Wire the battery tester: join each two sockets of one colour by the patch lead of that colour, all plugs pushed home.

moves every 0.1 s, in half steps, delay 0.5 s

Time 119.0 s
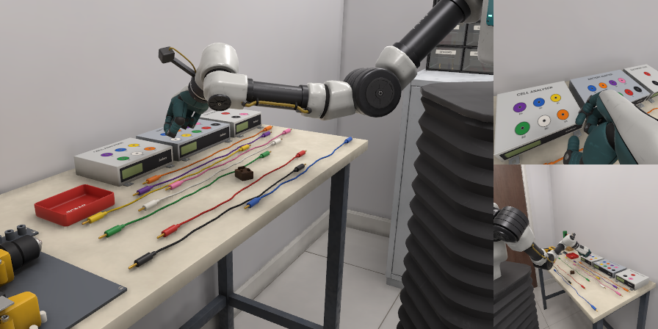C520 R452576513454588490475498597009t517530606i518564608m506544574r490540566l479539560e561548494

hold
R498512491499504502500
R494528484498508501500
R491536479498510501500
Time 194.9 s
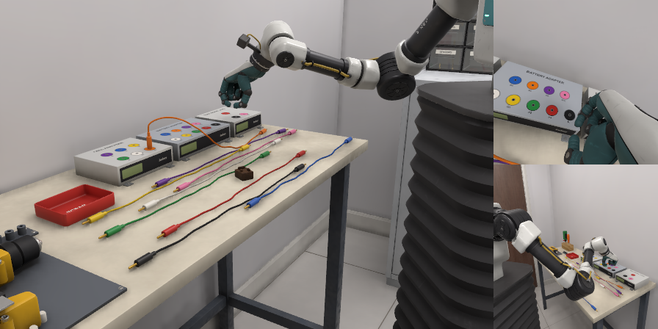C520 R489574571481597482430500571007t517531606i518562608m507543571r490541562l478540556e593551563

Rr500499501l501499501
R507498504r500499501
R511500511502496499500
R518500517512488493500
R522500520523478490500
R525502523528474487500
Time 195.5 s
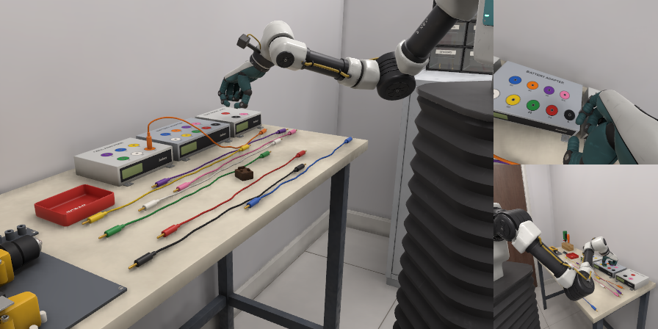C520 R489574571481597482430500571010t517529606i518564608m507543575r490541565l478540558e593551564

R528504528530472487500
R533504533529472485500
R536506534529472485500
R536506534529472485500
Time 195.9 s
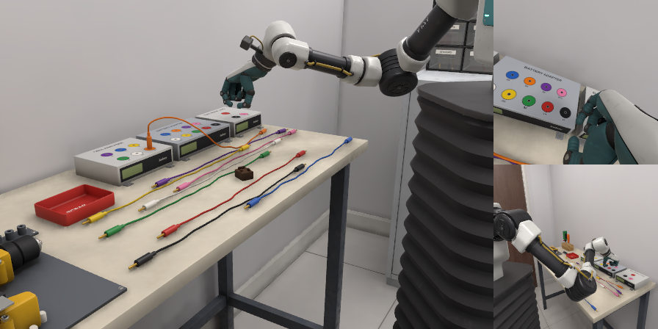C520 R491575574485598486427498568010t517529606i518564608m507543575r490540566l479539559e595550566

R533506532528472487500
R530504529530472487500
R525504523530474487500
R522504518528474487500
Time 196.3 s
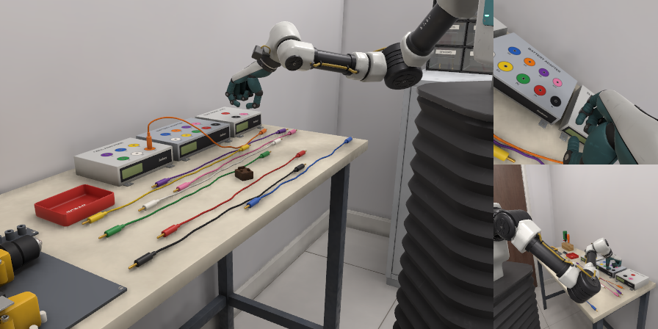C520 R497576581495600504415494552010t517529606i518564608m507543575r490540566l479539559e599546571

R519504513529472485500
R516504510529472485500
R511502507526476488500
R505500503517486492500
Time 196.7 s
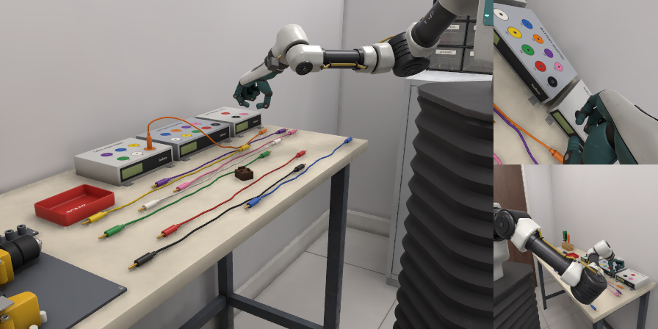C520 R504578588502597523406494533010t517529606i518564608m507543575r490540566l479539559e605539578

hold
hold
hold
R503516497t500499500i500501500
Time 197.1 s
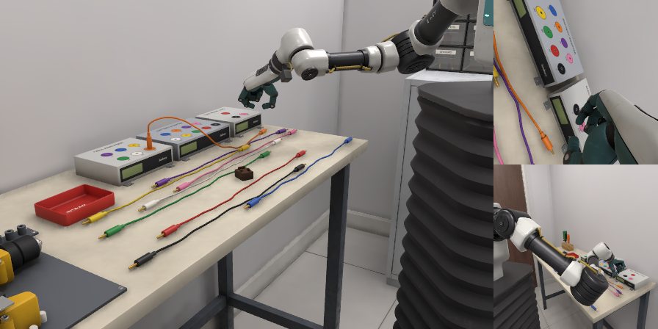C520 R507579591505591542401498515010t517529606i518564608m507543575r490540566l479539559e608538580

R503534497
R503550495
R501550496499498502500
R501546496
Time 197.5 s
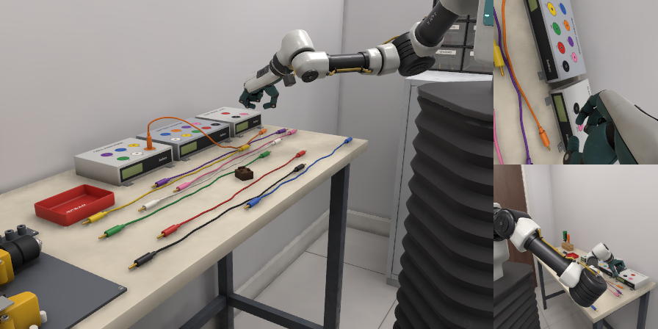C520 R508579592505588547401500511010t517529606i518564608m507543575r490540566l479539559e609539579

R502540499
R501534498500500500500
R501530498
R501524498
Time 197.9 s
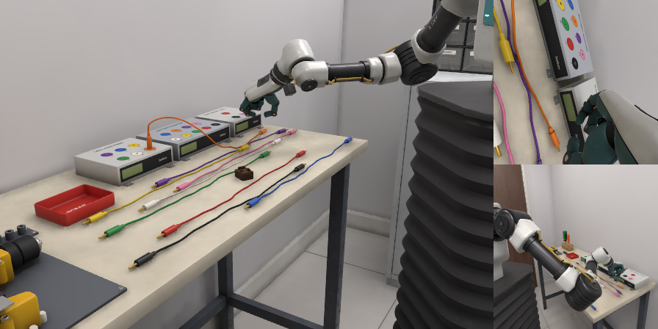C520 R508586592505588547401500511011t517529606i518565608m507543575r490540566l479539559e609544575

R503518497500502500500
R505508495500512500500
R506500491500524500500
R506498491500534500500
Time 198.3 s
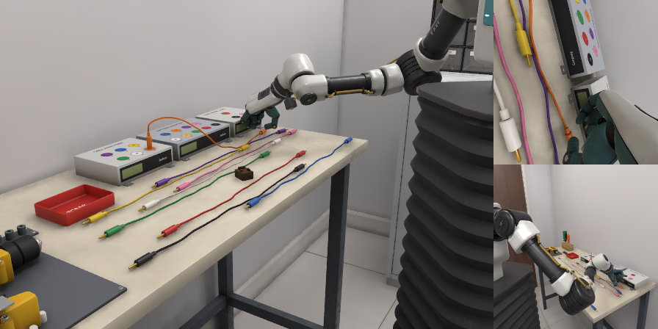C520 R508594592505588547401500510011t517529606i518565608m507543575r490540566l479539559e610550569

R506496491500538500500
R506496493500536500500
R504496493500532500500
R503496497502520501500
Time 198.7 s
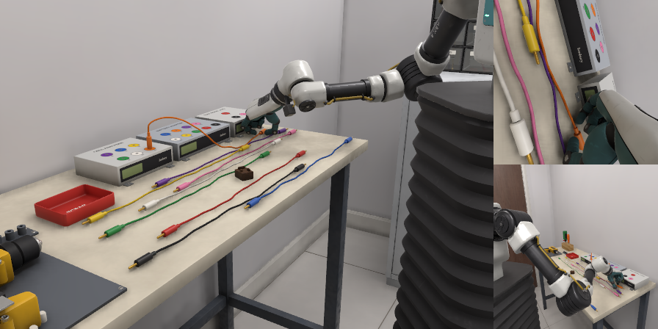C520 R509598591507588546401500515011t517529606i518565608m507543575r490540566l479539559e610553566

R501498496
hold
hold
hold
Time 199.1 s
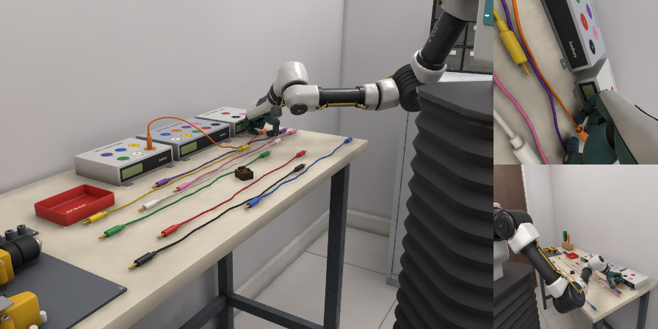C520 R510598590517589543407500538011t517529606i518565608m507543575r490540566l479539559e605558559

R501496498
R500496500501498498500
R497496503
R497498503501496498500
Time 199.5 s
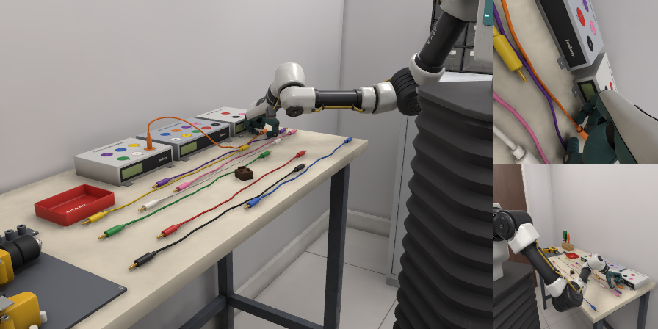C520 R511598590520588542410499544011t517529606i518565608m507543575r490540566l479539559e603560555

R498500501
R500500500
hold
hold
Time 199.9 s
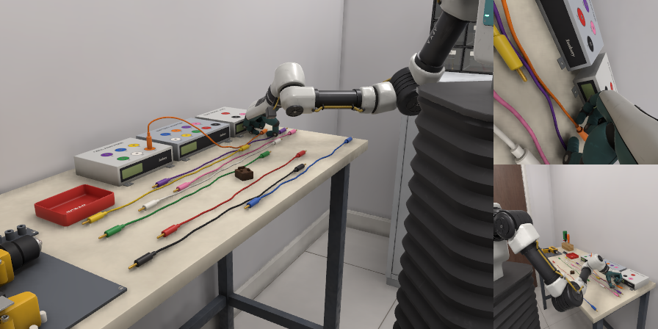C520 R511598590520588543410500543011t517529606i518565608m507543575r490540566l479539559e603559556

hold
Rt500505500i500495500
hold
hold
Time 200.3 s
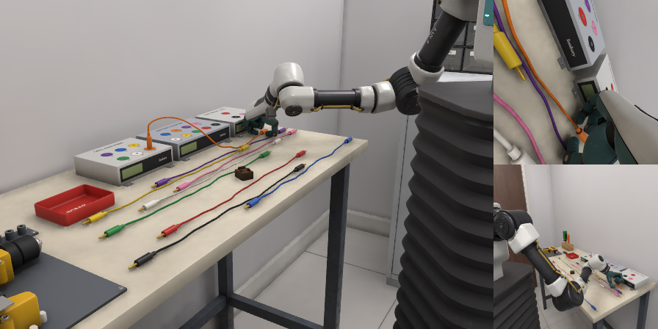C520 R510598591520588543409500542011t517529606i518565607m507543575r490540566l479539559e602559556

Ri500495501
Rt500502500
Rt500502500i500495500
Rt501503500i501495500
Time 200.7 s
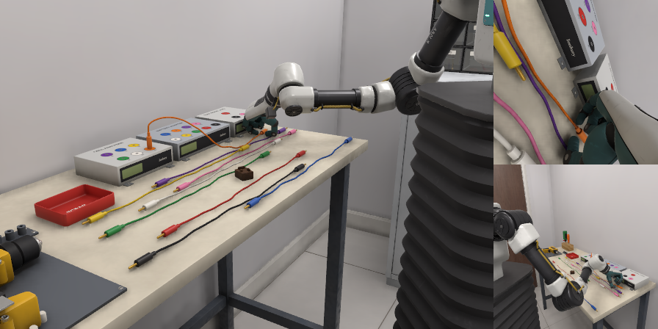C520 R510598591520588543409500542007t517531607i518563607m507543575r490540566l479539559e603559556

Ri501495500
Rt500503500i500495500
Rt500501499i500498499m500500499
Rt500503498i501497498m500500497r500500498l500500498
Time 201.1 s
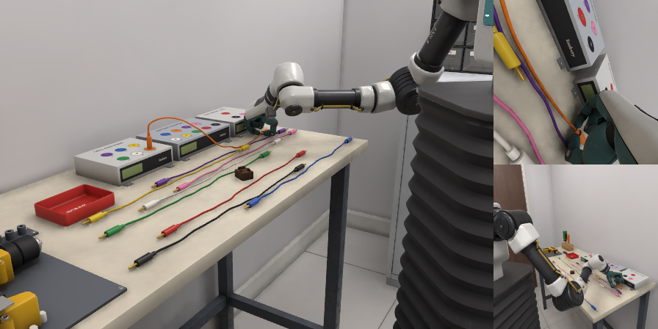C520 R510598591520588543409500542001t517534607i518558608m507543575r490540566l479539559e602559556

Rt500504497i501495497r500500497l501500497
Rm500500497r500500497
Rm500500497r500500497l501501497
Rm500500497r500500497
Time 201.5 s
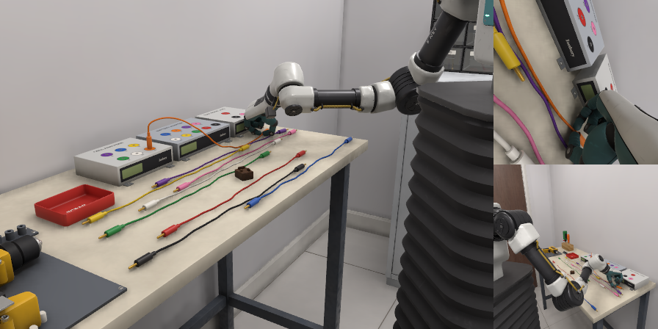C520 R510598591520588543409500542000t518536607i519554608m507543575r490540566l479539559e602559556

Rm500500497r500500497l500500498
Rm500500497r500501497l500500498
hold
Rm500500497l500501499
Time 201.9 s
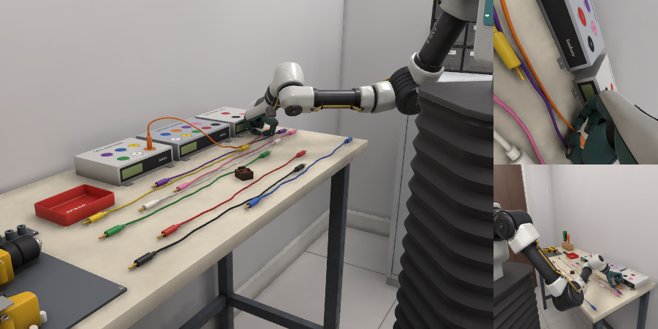C520 R510598591520588543409500542000t517536606i519554608m507544571r490540563l479539556e602559556

hold
Rm500501498r499501499l500501499
Rt501505498i501495498
R503490495t501508496i502492496
R506480493498500501500r500501499
R508466492487504509500i501493496m500500499l500500499
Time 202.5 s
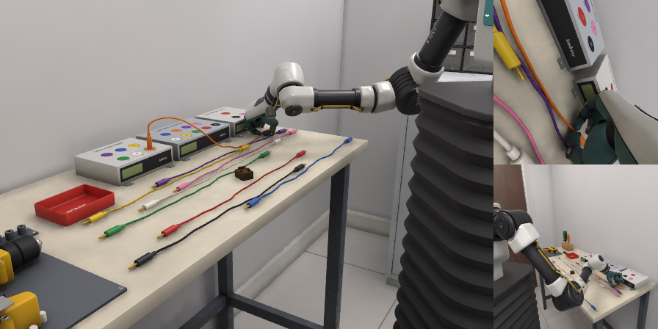C520 R510598591520588543409500542000t517536606i519554608m507544565r490541558l479540553e602559556

R507454489477506517500t501504498i499496497r500501499
R501444482472508521500t501503499i498496498
R493440473469508523500m500500501l501500501
R477440463467508522500r500500501
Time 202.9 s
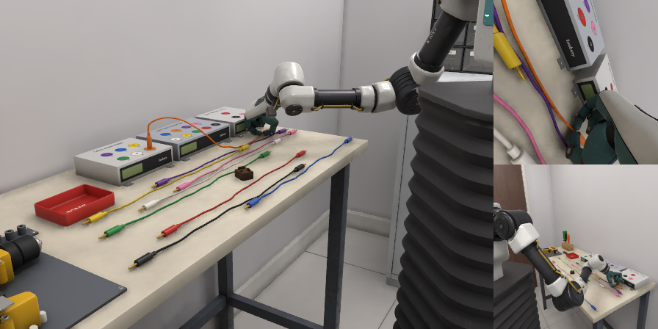C520 R510597590520588543409501542000t518536606i521553608m507545564r490542557l478541552e603559556

R464442457467508522500
R450448456467508522500
R443458458469508523500
R437464458469508523500
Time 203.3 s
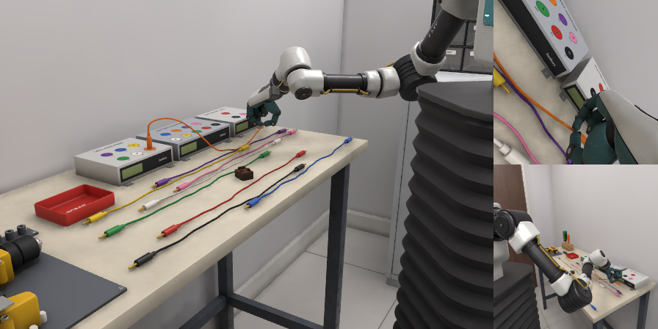C520 R511589587511595528411497546000t517536606i519553608m507545563r490543556l478541551e607553566

R436470460469508523500
R434474462467508522500
R431480463467510522500
R429482463469510523500
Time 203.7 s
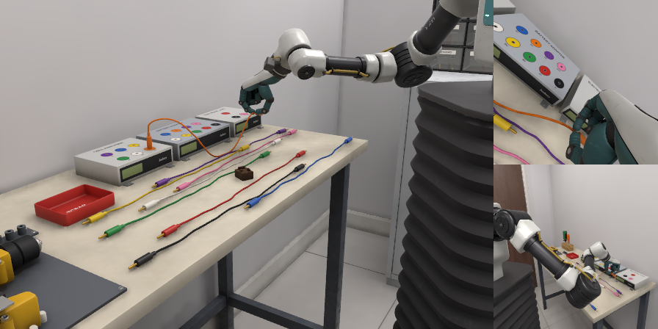C520 R503579579497600507414494551000t517536606i519553609m507545564r490543558l479541552e606545573

R429486465469508523500
R428488468469508523500
R427490470469508523500t501505498i501495497m500500501
R429492473469508523500
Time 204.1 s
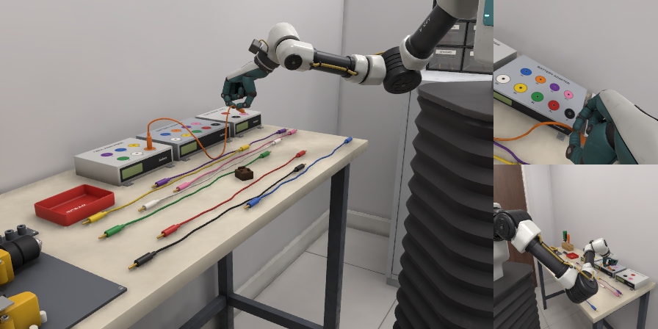C520 R489574571482597486418493557000t517536606i519553609m507545564r490543558l479541552e598548569

R430494475469510525500t501506497i501494496m500500499r500500499l500500499
R436496483469510525500t501507497i502493496
R443496489469510525500t501508496i502492495
R452498495469508523500t501509496r500500499
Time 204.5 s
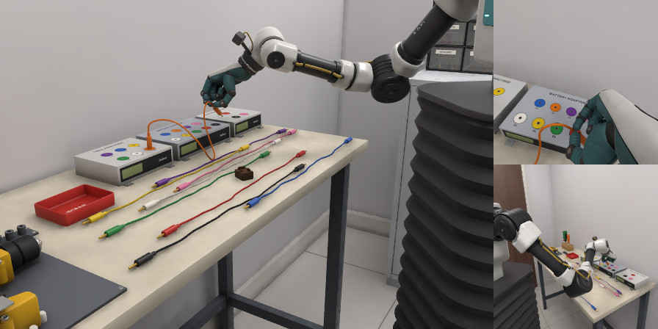C520 R474572564467588467423494564000t517536606i519553609m507545564r490543558l479541552e589552560

R461498500469508523500i500492495
R472500503469508523500
R480500505472510521500t501506497i499494496m500501499
R491500504482506514500t501504498i500495497
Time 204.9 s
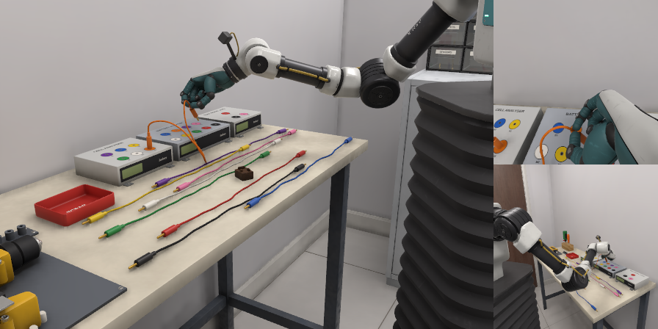C520 R460571559451573452428497569000t517537606i520553609m507545564r490543557l478541551e581554553

Rm500500501
Ri501495497r500500501l500500501
hold
R502496499500502500500
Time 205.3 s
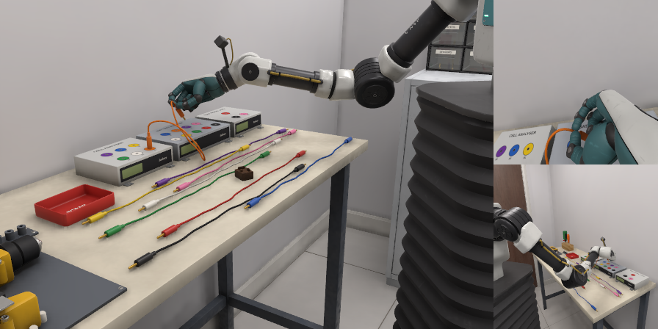C520 R451571559439553442432501573000t517537606i520553609m507545563r490543556l478541551e577553550

hold
hold
hold
hold
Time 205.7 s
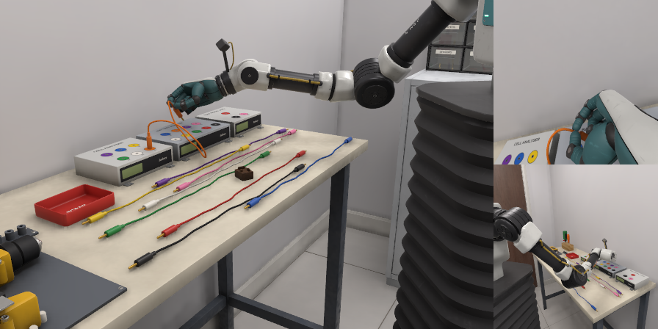C520 R450571560435547440433502574000t517537606i519553609m507545564r490543557l478541552e577553550

hold
R505496497
hold
hold
R502494499
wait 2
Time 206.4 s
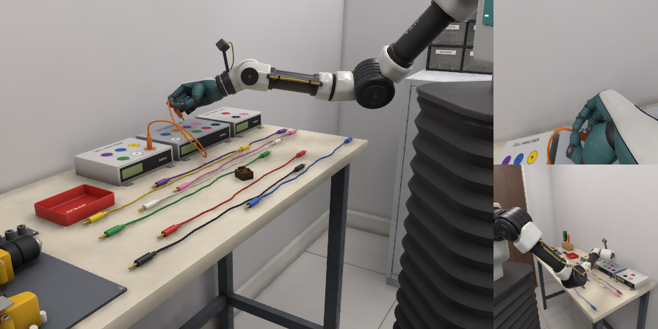C520 R450571560435547440433503575000t517537606i519553609m507545564r490543557l478541552e577553549

R505490495
R508486494502500499500
R516486488511500489500
R521488483521500477500
R528494479525500469500
R531500475527500470500m500500501
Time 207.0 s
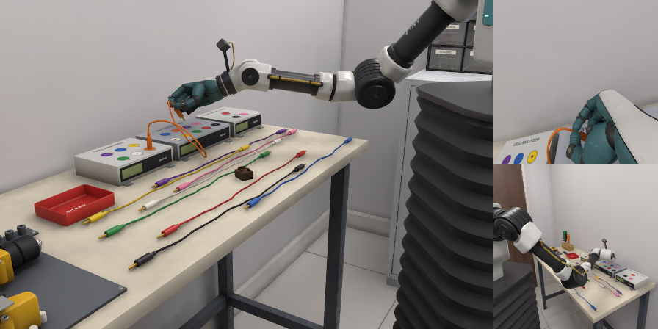C520 R450571560435547440433503575000t517537606i519553609m507545564r490543557l478541552e577554550

R536508472527500468500t501505498i501494497
R539514469527502468500t501506497i501493496m500500499r500500499l501500499
R544518466527502468500t501507496
R547522465527500468500t501508496i502492495
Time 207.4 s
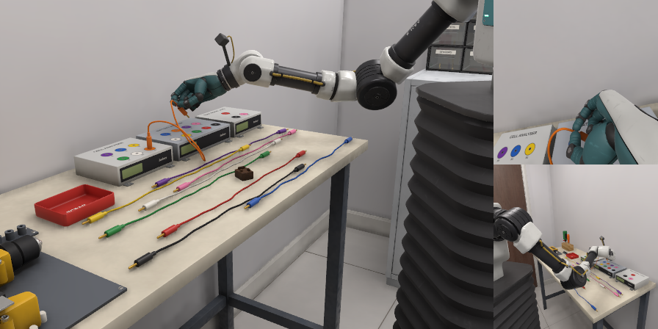C520 R454569558440559445434503575000t517537606i519553609m507545564r490543557l478541552e578554549

R547526465527500468500t501509496i502491494
R545528464527500468500l500501500
R545530464527500468500
R542530466527502468500r500501499
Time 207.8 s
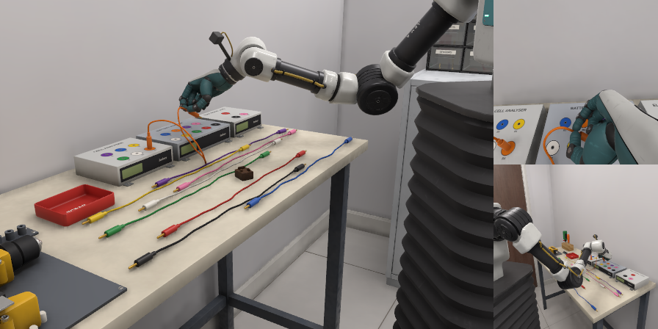C520 R461573553455579458435503576000t517537606i519553609m507545564r490543557l478541552e577556544

R542534468527502468500
R537534469527500468500
R534534472528500466500t501506497i499493496m500500499
R529532475530502466500t501504498i499495497
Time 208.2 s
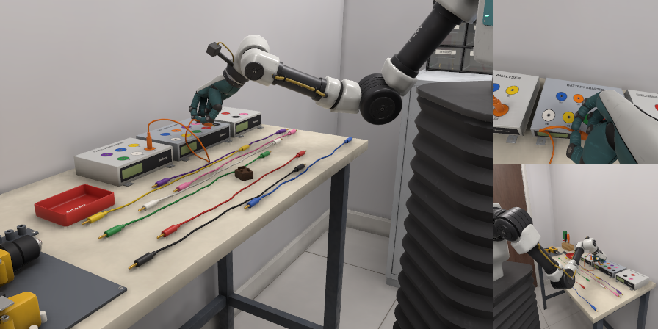C520 R471579547473593474436503577000t517538606i521553609m507545563r490543557l478542551e576560534

R525532478529502468500m500500501r500499501l500499501
R518528480527500468500
R515526483527500468500
R510522486527502468500
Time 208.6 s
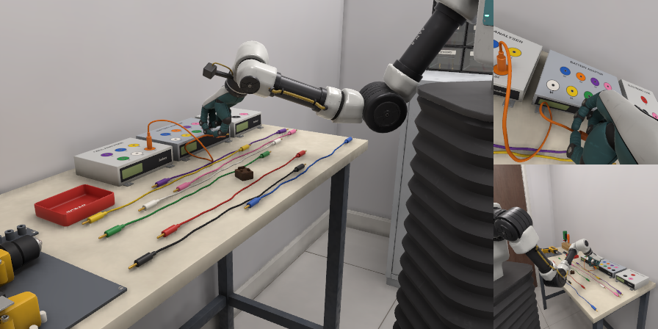C520 R479586542494599492437503578000t517537606i520553609m507545563r490543556l478542551e574562521

R505520489527502468500
R502516492527502470500
R502508494517500482500m499500501r500500501l501500501
hold
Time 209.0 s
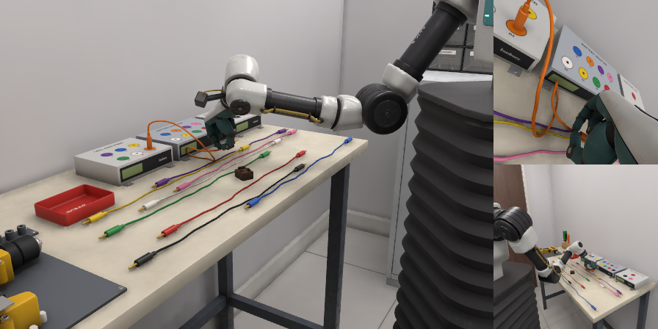C520 R484593539516598510439502579000t517537607i519553609m507545564r490542557l478541552e571560511

hold
R502498499500500500500
hold
hold
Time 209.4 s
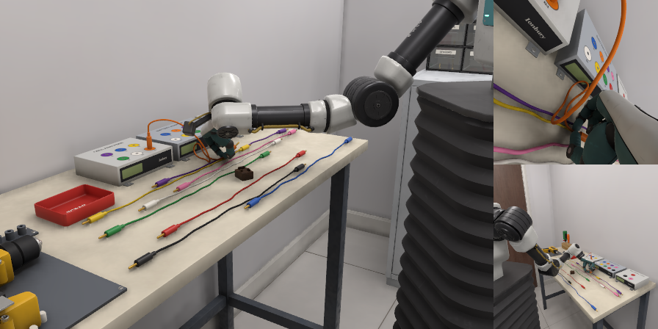C520 R485597537537589527440501580000t517537607i519553609m507545564r490542557l478541552e564555504

hold
hold
hold
R502498499
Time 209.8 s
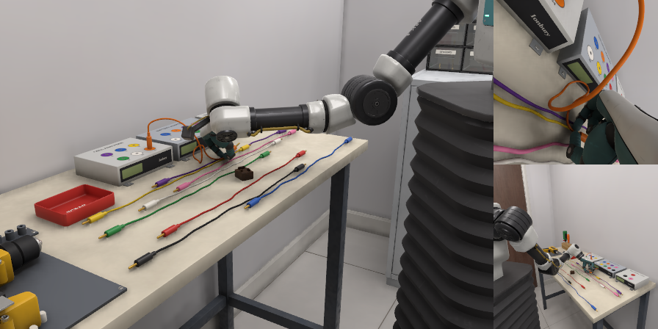C520 R485597537538588528440500580000t517537607i519553609m506545565r490542558l479541553e563554504

R500500500
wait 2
R502496499t501506497i501494496
Rm500500499r499500499l500500499
Rt501507496i501493495r499500498
Rt501505498i501495497
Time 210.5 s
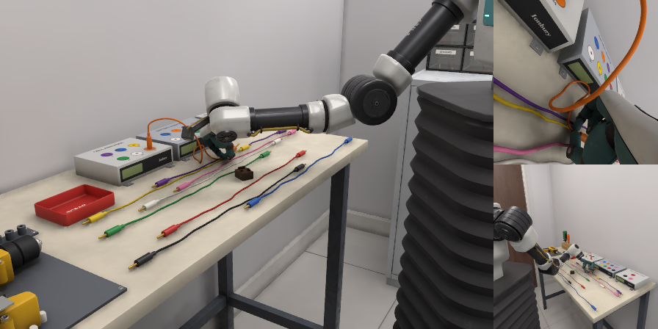C520 R485597538538588528440500580000t517537607i519553609m506545565r490542558l479541553e562554504

Rr500501500
Rt501504498i501497497m500500501r500500501l500500501
Rt501499500i500503498m500500502r501498503l501498502
Rt501493500i499510499m500499507r501497505l501498505
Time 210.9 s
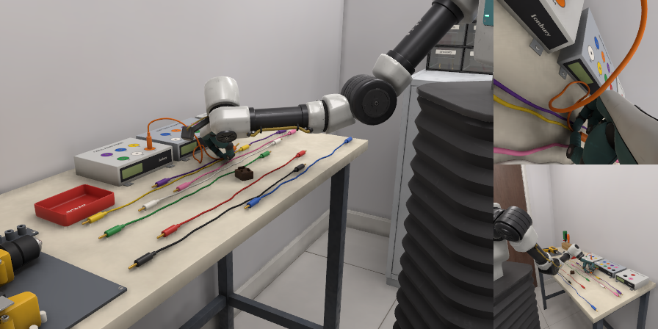C520 R485597538537588528440500580000t517537606i519553609m506545564r490542558l479541553e562554504

Rt500491502i498512500m500497507r500500505l500499503
Rm500499507r500500504l500500502
Rt500497500i499505500r500500504l500500502
Rr500499503
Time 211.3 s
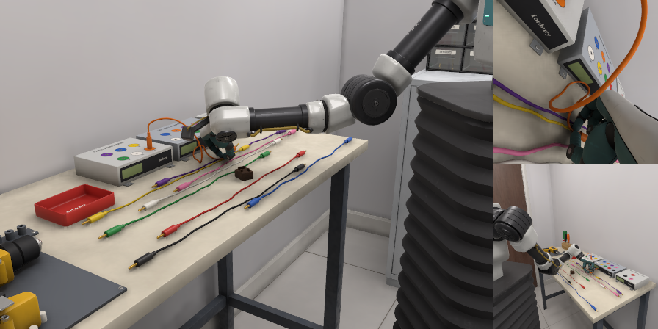C520 R485597538537588528440500580000t517537606i519553609m506545564r490543557l478541552e562554504

Rm500501501
Rl500500502
Ri500499500
R502494499
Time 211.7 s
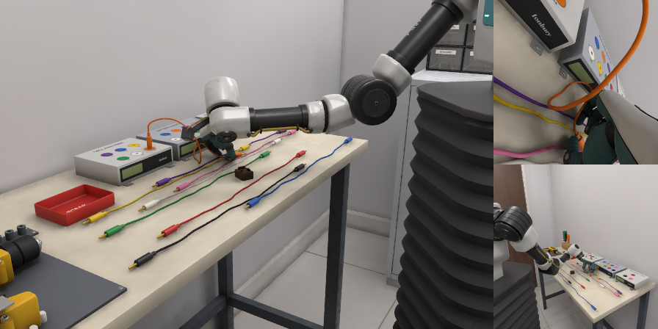C520 R485597538538588528440500580010t517529608i517565608m506542572r490541563l478539556e562554504

R502490499
R502488499l501500500
hold
hold
hold
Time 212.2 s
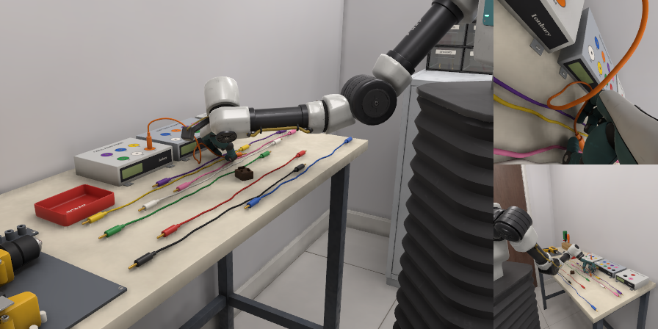C520 R485597538538588528440500580012t517528607i517567608m506544574r490540566l478539559e562554504

hold
R506496502500504500500t500501499
R509496504500510500500t500503499i500497499m500500499r500500499l500500499
R513496507500516500500t500500499i500499500m500500501r499500500l500500501
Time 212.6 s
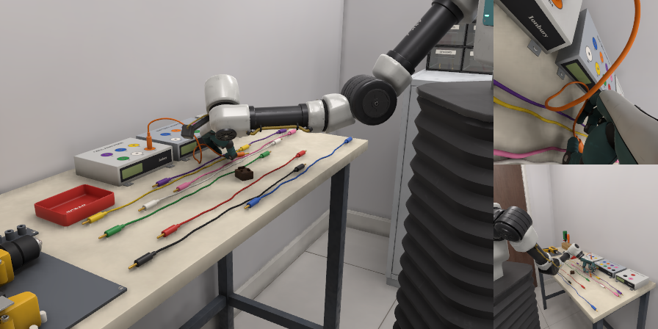C520 R485596538537588528440500580012t517528607i517566608m506544574r490540566l479539559e562554504

R514496508500518500500t500503499i500497499m500500499r500500499l500500499
R516496508500518500500t500500501i500500501m500500501r500500501l500500501
R514498508500518500500i500500501
R513502506500514500500i500501500
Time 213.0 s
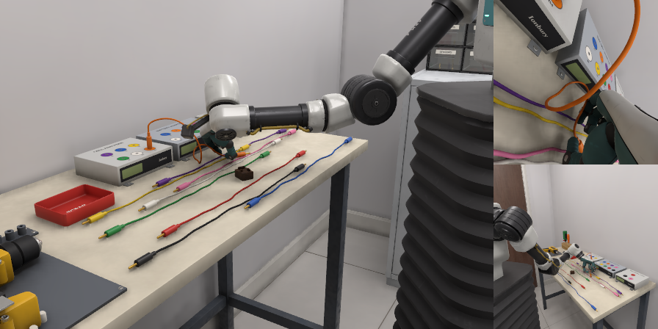C520 R486596538538588528440500580012t517528607i517566608m506544574r490540566l479539559e562554504

R509504504500510500500t500499500
R506506502
R502504499
R501502498
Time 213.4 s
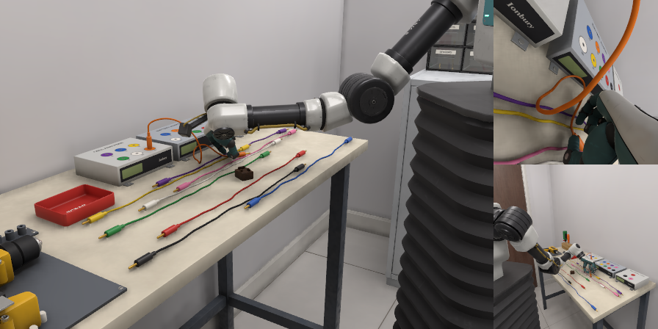C520 R488596539541588523450501586008t517531606i518564608m506543574r490540565l479539559e561553505

hold
hold
Rt500505500i500495501
Ri500495500
